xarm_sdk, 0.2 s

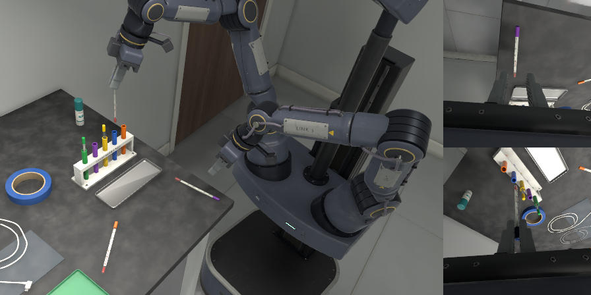R 485 -415 285, 30 -14 -94, 46 89 1, 7. L 345 -145 111, 21 -32 -92, 95 28 12, 28. Camera 1000 325 907, -61 -43 -67, -69 71 17
right.set_servo_cartesian([484.8, -415.4, 285.2, 179.3, 19.3, 152.6])
right.set_gripper_position(53)
left.set_servo_cartesian([344.7, -145.1, 111.4, 172.7, 21.5, 103.5])
left.set_gripper_position(215)

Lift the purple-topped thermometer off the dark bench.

right.set_servo_cartesian([484.8, -418.2, 264.0, 180.1, 19.4, 152.8])
right.set_gripper_position(1)
left.set_servo_cartesian([344.1, -149.5, 84.8, 171.7, 19.1, 104.6])
